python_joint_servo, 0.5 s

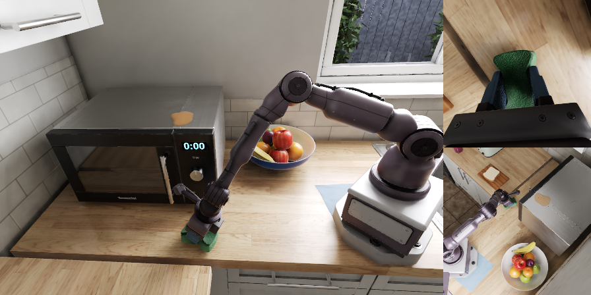R joints -33 66 34 86 98 -38 -90, 323 415 46, 36 16 -92, 41 -91 0, 38. Camera -85 643 624, 65 -53 -55, -65 -76 -4
arm.servo_j([-0.578, 1.145, 0.598, 1.503, 1.706, -0.667, -1.574])
arm.gripper.move(0.038)

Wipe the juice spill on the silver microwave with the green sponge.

arm.servo_j([-0.452, 0.932, 0.764, 1.540, 1.935, -0.833, -1.784])
arm.gripper.move(0.036)
